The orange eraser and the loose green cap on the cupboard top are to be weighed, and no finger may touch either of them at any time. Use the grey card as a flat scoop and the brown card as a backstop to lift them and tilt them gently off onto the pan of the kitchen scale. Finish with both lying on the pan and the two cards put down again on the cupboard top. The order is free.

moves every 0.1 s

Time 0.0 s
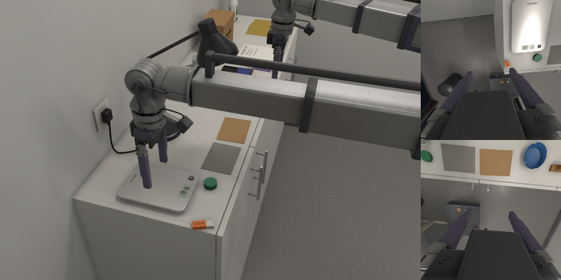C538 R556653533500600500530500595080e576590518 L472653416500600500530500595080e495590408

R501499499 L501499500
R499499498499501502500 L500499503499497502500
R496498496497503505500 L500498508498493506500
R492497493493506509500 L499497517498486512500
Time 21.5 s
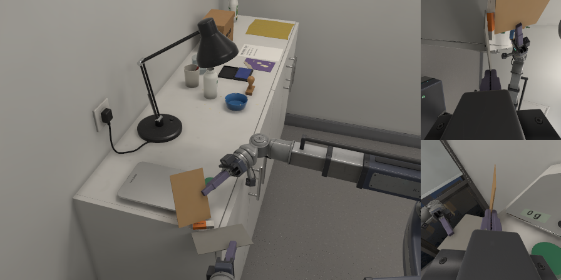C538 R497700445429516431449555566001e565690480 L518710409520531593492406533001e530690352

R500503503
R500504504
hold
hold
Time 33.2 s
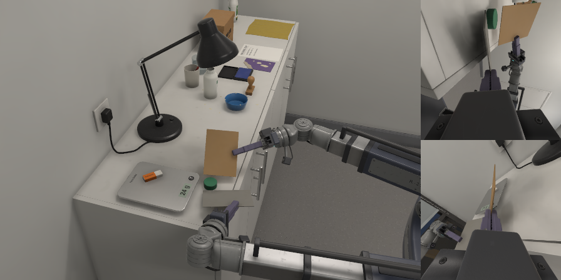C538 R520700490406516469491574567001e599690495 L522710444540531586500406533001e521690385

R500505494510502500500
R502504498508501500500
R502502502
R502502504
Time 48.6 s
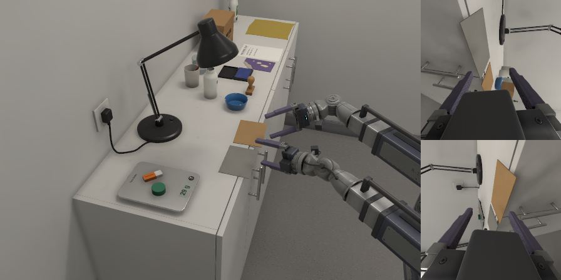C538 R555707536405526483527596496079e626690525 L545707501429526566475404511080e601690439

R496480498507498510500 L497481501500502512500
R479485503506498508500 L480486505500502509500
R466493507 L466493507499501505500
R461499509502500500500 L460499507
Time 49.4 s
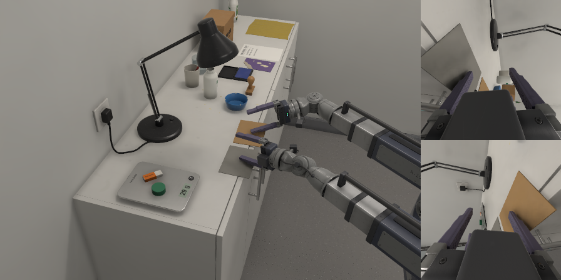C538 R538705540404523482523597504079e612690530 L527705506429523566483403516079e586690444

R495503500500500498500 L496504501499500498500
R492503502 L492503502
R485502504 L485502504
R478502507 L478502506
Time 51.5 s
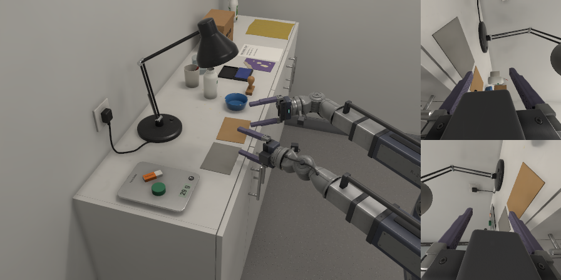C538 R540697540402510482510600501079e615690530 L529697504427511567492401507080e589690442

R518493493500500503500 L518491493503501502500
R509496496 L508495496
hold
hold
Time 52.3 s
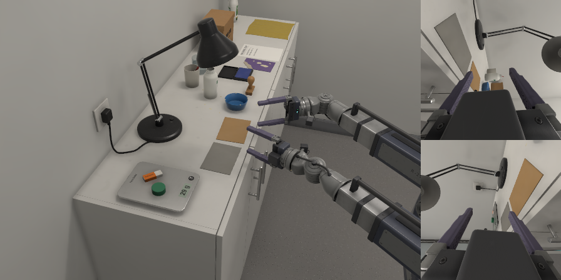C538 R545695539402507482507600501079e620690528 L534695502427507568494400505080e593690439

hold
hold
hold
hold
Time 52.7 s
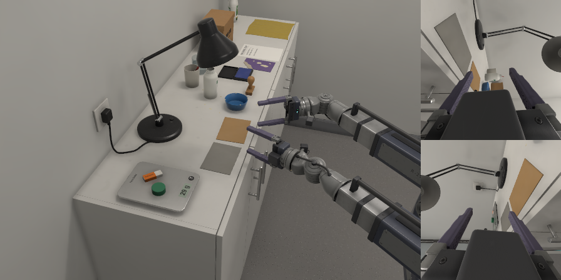C538 R545695539402507482507600501079e620690528 L534695502427507568494400505080e593690439

done
